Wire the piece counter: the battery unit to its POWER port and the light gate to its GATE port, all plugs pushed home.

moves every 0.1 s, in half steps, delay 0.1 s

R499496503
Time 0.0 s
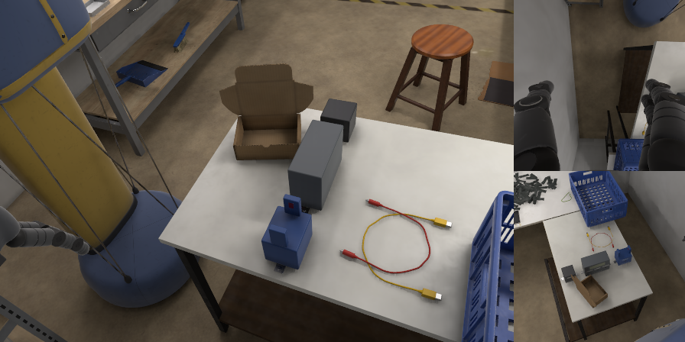C549 R400628309500600500543500590152t500408677i515590678m485590678e300501299

B500499504
B499497514
B499495528
B499493541
R502498504 B498490552
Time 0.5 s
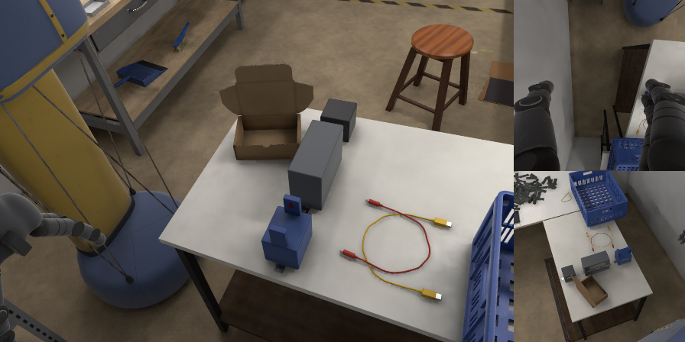C549 R410628314500600501538499593152t500408677i515590678m485590678e307501298

B498488562
B498487568
B498486572
B498486574
B498487570
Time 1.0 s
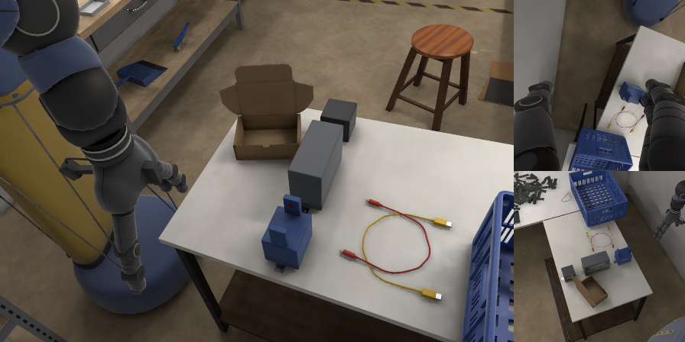C549 R447628337500600501514499599152t500408677i515590678m485590678e349501297

B498488566
B498489559
B498491549
B498493537
B499496523
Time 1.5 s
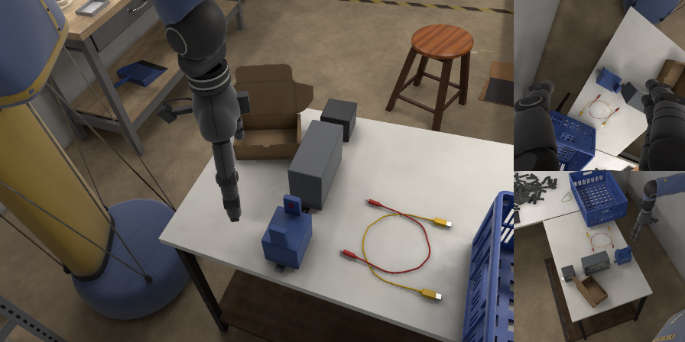C549 R474628365500600500492500600152t500408677i515590678m485590678e389501305

hold
hold
hold
R498502502
R498512502e502518500
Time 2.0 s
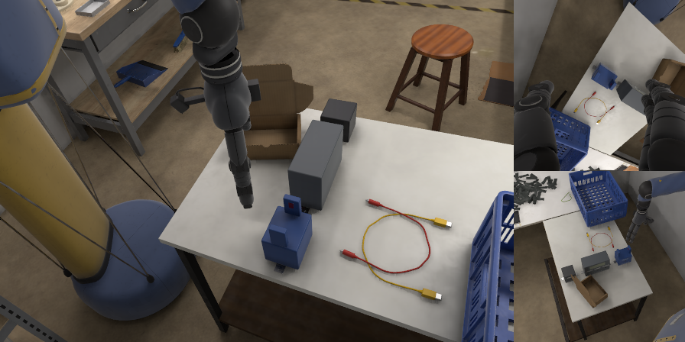C549 R476628369500600500489499599152t500408677i515590678m485590678e396501307

R498526502e502534500
R498538502e502546498
R500544502e504546498
R498544502e504546498
R498536504e502544498
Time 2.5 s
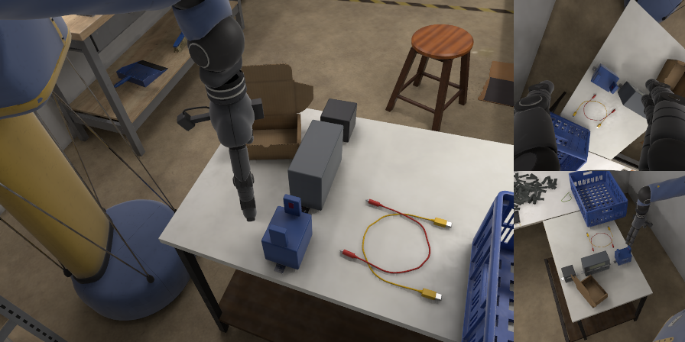C549 R476639368500600501489499599152t500408677i515590678m485590678e397509307

R498528504e500540498
R498530502e500540498
R498532502e500542498
R498534502e500544500
R498536502e500546500
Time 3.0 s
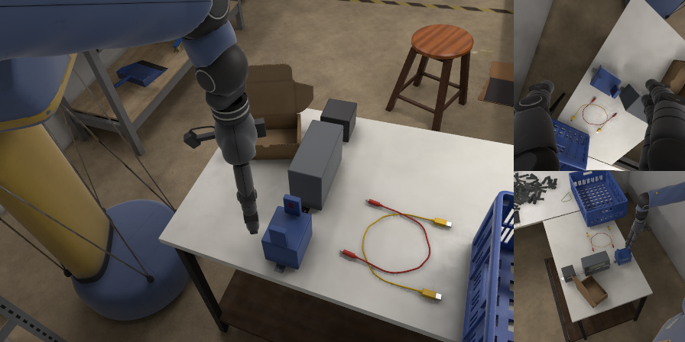C549 R476648369500600501489499599152t500408677i515590678m485590678e397519307

R498540502e502548498
R498536504e502544498
R498532504e502542498
R496528502e500540498
R496518502e496534498
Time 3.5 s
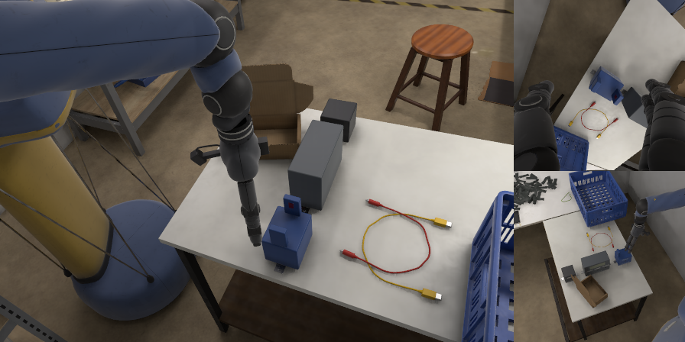C549 R476659369500600500489499599152t500408677i515590678m485590678e397530307

R498504502e498520500
hold
hold
hold
hold
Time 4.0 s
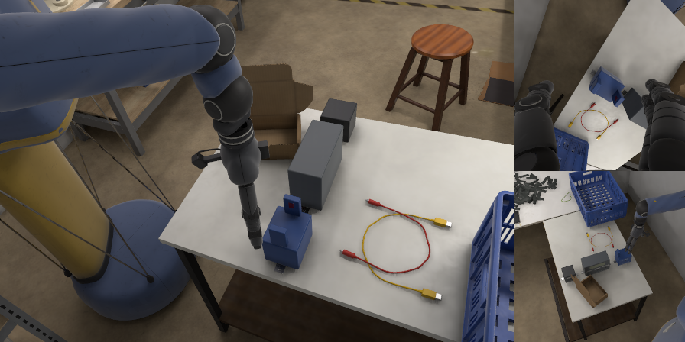C549 R476661369500600500489499599152t500408677i515590678m485590678e396533307

hold
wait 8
R483492474500512498500
R468486444502524496500
R456488431504530496500
R450492430504534496500
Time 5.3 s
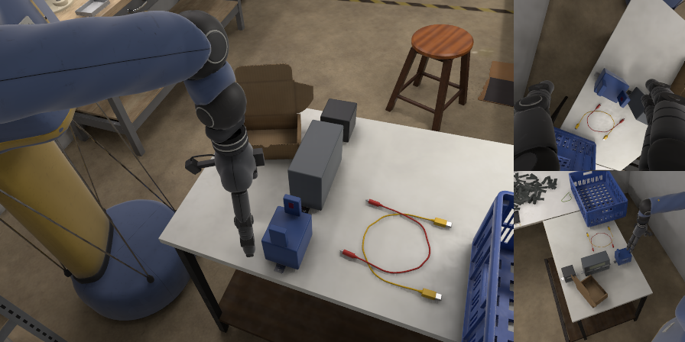C549 R473660363501600501498499600152t500408677i515590678m485590678e388537302

R450500444506534497500e411596437
R454510466508530499500
R456518481510528499500
R459518487510526499500
R460522497510526501500
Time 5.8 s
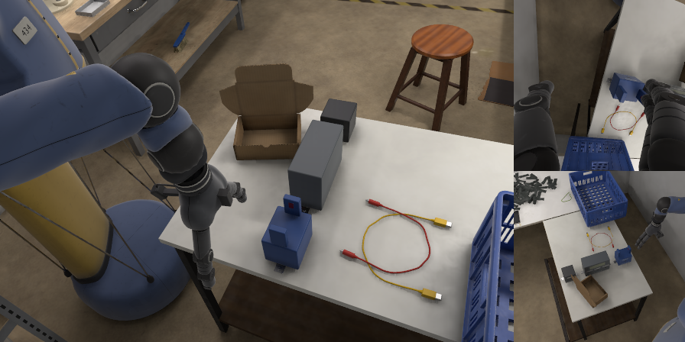C549 R461661349505599509527490596152t500408677i515590678m485590678e366562286

R466528516512522503500
R472534533514520504500
R474534537514520502500
R475538556516520502500e476564495
R478544586522518505500
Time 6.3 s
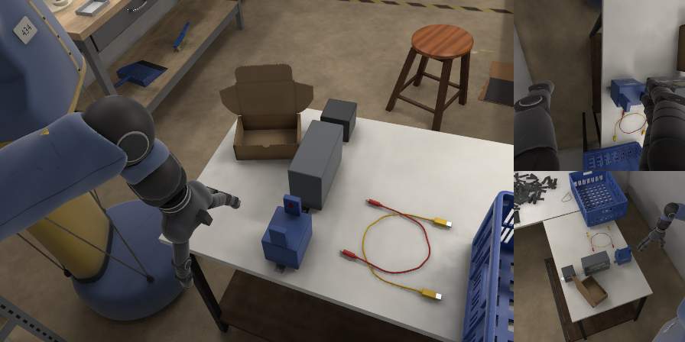C549 R453670354507598520547479586152t500408677i515590678m485590678e355589281

R483544615524516505500
R491536626522512505500e536440504
R496524622520506504500
R498518625520502504500
R498508621518500502500
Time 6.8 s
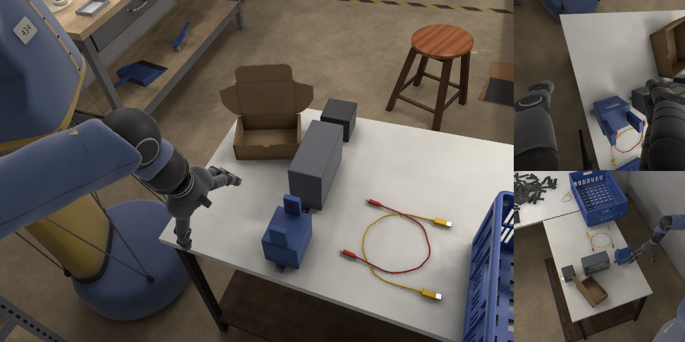C549 R449680382506593536559468574152t500408677i515590678m485590678e364574284

R496502622516498502500
R489496628514494502500e590452543
R485490633510492501500e599456552
R475486632506488501500
R464482623500484498500
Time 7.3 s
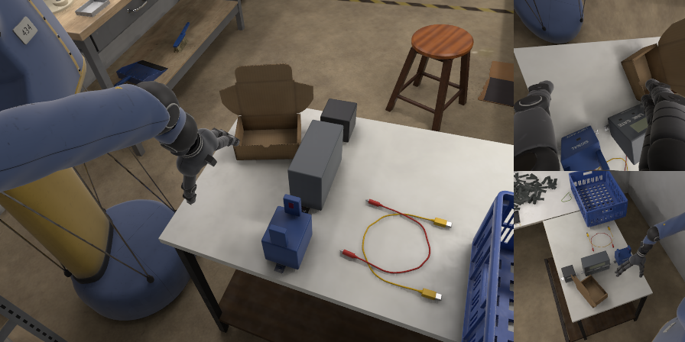C549 R447682416501589545558463573152t500408677i515590678m485590678e392553298

R455480610494482495500e594456577
R454482587483480490500e593468583
R456488567471480487500e600478590
R478492550466486482500e605486605
R512494536464492480500e602484614
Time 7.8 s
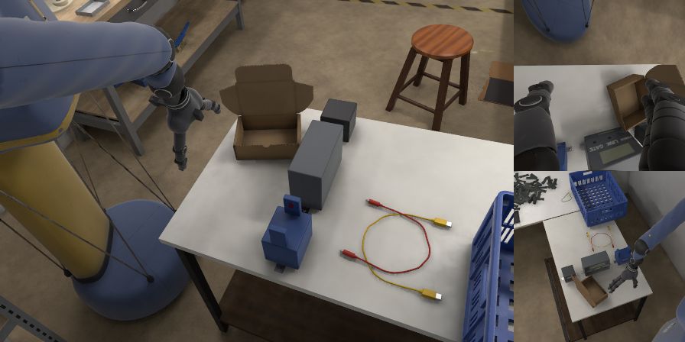C549 R436679442499595532543471585152t500408677i515590678m485590678e422540323

R535494528464496478500e595484622
R556486519463500474500e587496623
R576476507461504469500e579512620
R572470490465506472500e556508591
R553470474472506477500e532510552
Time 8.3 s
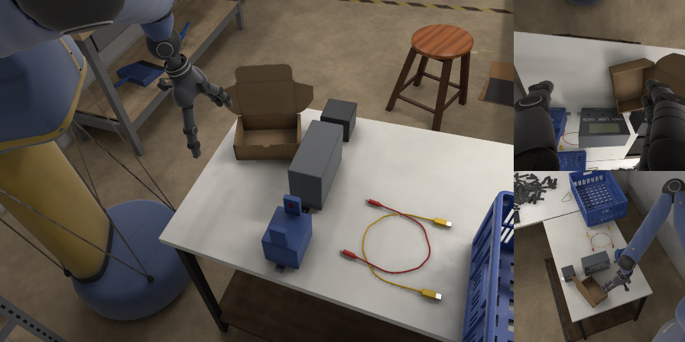C549 R448676447521598500537492593152t500408677i515590678m485590678e446538356

R531478473484504484500e514512520
R510490487e506510505
R500496498496502498500e505508507
Re504504504
hold
